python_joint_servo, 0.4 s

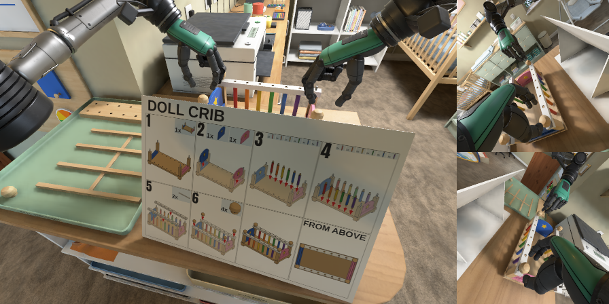R joints 103 36 -79 71 113 -75 -44, 606 -103 204, -1 0 -100, 21 98 0, 39, tips 15 20 124, 24 74 125, 6 74 125, -10 40 66, -21 39 60. L joints 101 31 -71 48 112 -90 -69, 638 185 206, 2 -1 -100, -3 100 -1, 39, tips 15 -20 124, 24 -74 125, 7 -74 125, -10 -40 66, -22 -39 59. Torso joints 188. Base. Head 11 34. Camera 171 18 455, 68 16 -71, 19 -98 -4
right.servo_j([1.801, 0.622, -1.387, 1.233, 1.971, -1.303, -0.765])
right.gripper.move(0.039)
right.move_thumb(0.015, 0.020, 0.124)
right.move_index(0.024, 0.074, 0.125)
right.move_middle(0.006, 0.074, 0.125)
right.move_ring(-0.010, 0.040, 0.066)
right.move_little(-0.021, 0.039, 0.060)
left.servo_j([1.760, 0.546, -1.238, 0.845, 1.960, -1.573, -1.204])
left.gripper.move(0.039)
left.move_thumb(0.015, -0.020, 0.124)
left.move_index(0.024, -0.074, 0.125)
left.move_middle(0.007, -0.074, 0.125)
left.move_ring(-0.010, -0.040, 0.066)
left.move_little(-0.022, -0.039, 0.059)
torso.move(0.188)
base.move(0.000, 0.000, 0.000)
head.move(0.199, 0.599)

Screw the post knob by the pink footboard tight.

right.servo_j([1.782, 0.598, -1.381, 1.219, 1.973, -1.307, -0.801])
left.servo_j([1.755, 0.529, -1.236, 0.786, 1.955, -1.610, -1.279])
left.move_little(-0.021, -0.039, 0.059)
